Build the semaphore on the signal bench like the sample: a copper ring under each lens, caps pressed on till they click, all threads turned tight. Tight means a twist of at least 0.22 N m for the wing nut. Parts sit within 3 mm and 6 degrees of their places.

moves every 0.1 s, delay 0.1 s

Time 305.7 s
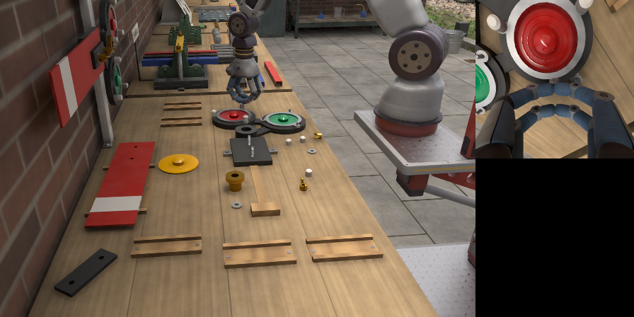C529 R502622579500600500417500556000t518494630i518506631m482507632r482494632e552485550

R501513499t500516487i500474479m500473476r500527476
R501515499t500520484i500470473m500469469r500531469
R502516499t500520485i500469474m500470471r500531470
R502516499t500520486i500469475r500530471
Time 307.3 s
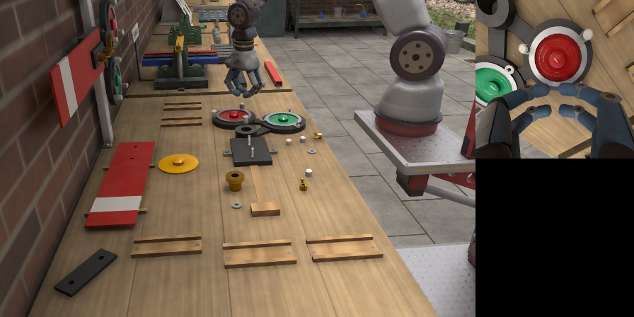C529 R501612566500600500417500556018t518483631i518517631m482516631r482484631e557478538

R497497446t500490500i500511500m500511500r500489500
R496499445
R496500444i500504500
R496500445
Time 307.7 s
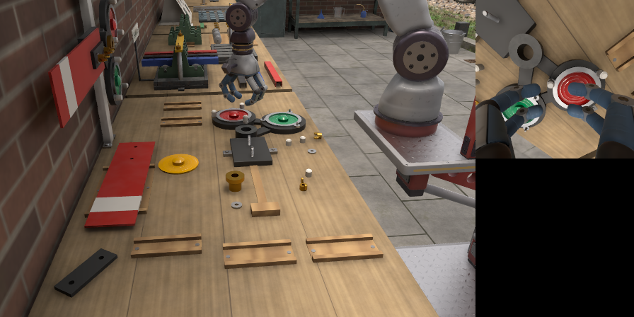C529 R500611544500600500417500556041t518472631i518528631m482528631r482472631e558475527

R497500445
R497500445
R497500444
R496500445
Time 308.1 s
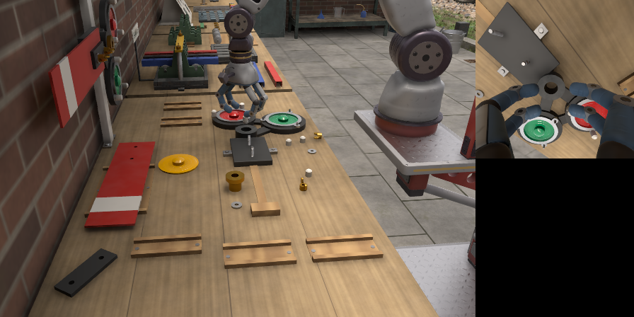C529 R499611521500600500417500556042t518471631i518529631m482529631r482471631e557475516

R496500445500500500500
R496500445
R496500444
R497500445
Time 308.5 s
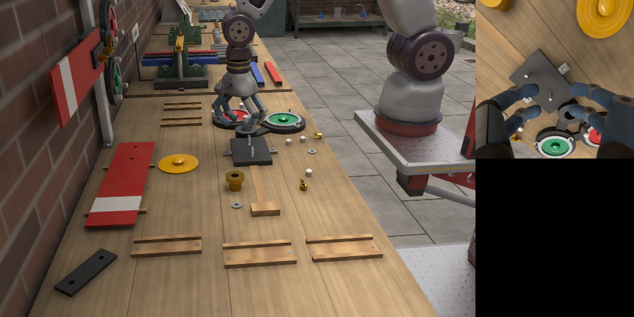C529 R497611498500600501417500557042t518471631i518529631m482529631r482471631e556475505

R497501445
R496502446
R496504447
R497509451
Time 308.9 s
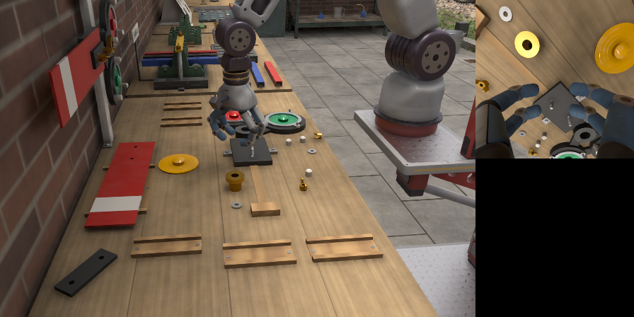C529 R496611476500600501417500557042t518471631i518529631m482529631r482471631e554478494

R497512455
R498515467
R499514480
R499509492
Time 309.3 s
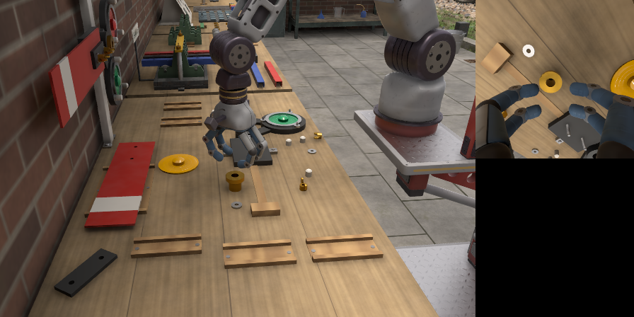C529 R495616460500600500417500556042t518471631i518529631m482529631r482471631e551483485

R500504497
hold
R500500500
R500501500
R500508500
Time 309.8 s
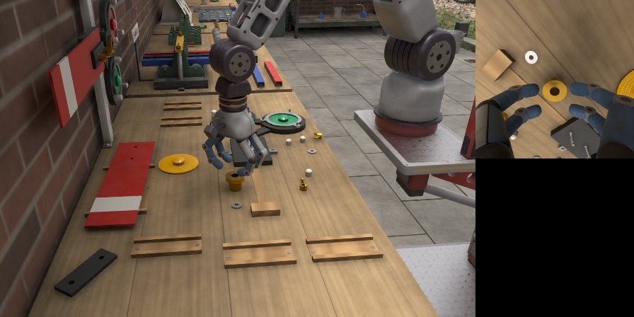C529 R495618458500600500417500556042t518471631i518529631m482529631r482471631e550484485

R501516500t500505500i500498500m500498500r500502500
R501518500t500508500i500494500m500494500r500506500
R501515500i500491500m500491500r500509500
R500508500t500503500i500495500m500494500r500506500
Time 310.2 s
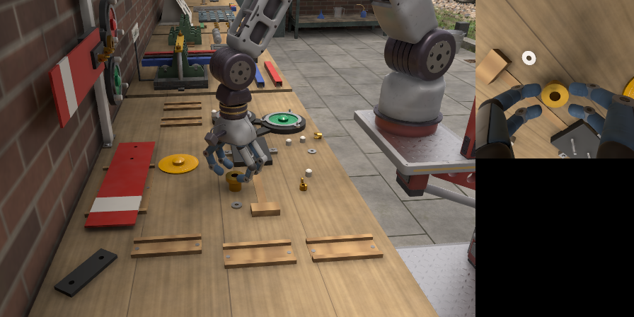C529 R495623458500600500417500556032t518477631i518525631m482525631r482475631e547487483

Ri500495500m500494500r500506500
Ri500495500m500495500
Rt500502500i500499500m500499500
Rt500504499r500501499
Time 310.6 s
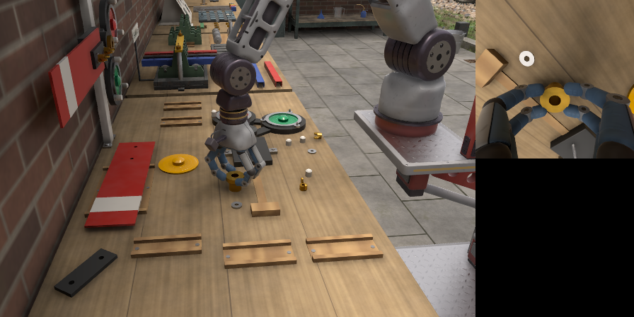C529 R495625458500600500417500556025t518478631i518520631m482519632r482480632e546487483

Rt500501499i500496498m500496498r500504498
Rt500502498i500491496m500491496r500508496
Rt500503497i500490495m500489495r500509496
R500499501i500491496
R500492501i500491496
